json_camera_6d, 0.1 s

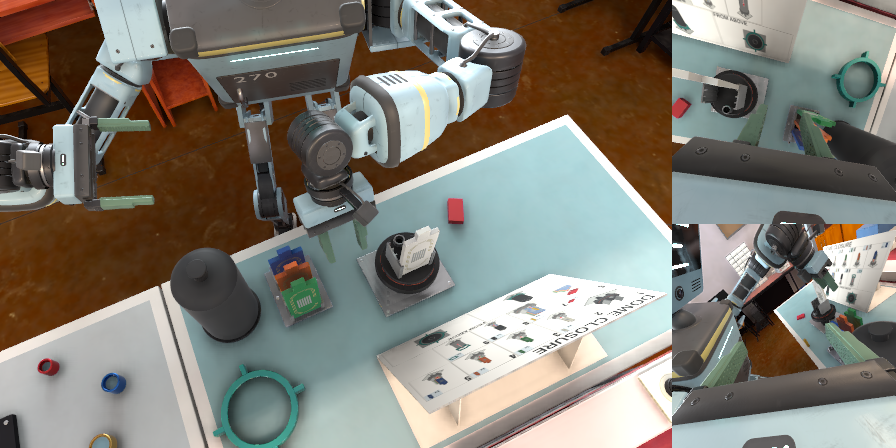R -300 -96 747, 97 -7 25, 11 98 -17, 110. L 16 39 783, 18 70 69, -91 39 -16, 46. Base. Camera 951, -5 -46 -88
{"right": {"position": [-0.300, -0.096, 0.747], "rotation": [0.230, -0.195, -0.954, 0.114, 0.978, -0.172], "gripper": 0.110}, "left": {"position": [0.016, 0.039, 0.783], "rotation": [0.375, 0.595, -0.711, -0.909, 0.387, -0.156], "gripper": 0.046}, "base": [0.000, 0.000, 0.000]}

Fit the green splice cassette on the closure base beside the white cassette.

{"right": {"position": [-0.300, -0.096, 0.747], "rotation": [0.229, -0.195, -0.954, 0.114, 0.978, -0.172], "gripper": 0.110}, "left": {"position": [-0.032, 0.060, 0.794], "rotation": [0.374, 0.593, -0.713, -0.910, 0.384, -0.158], "gripper": 0.046}, "base": [0.000, 0.000, 0.000]}
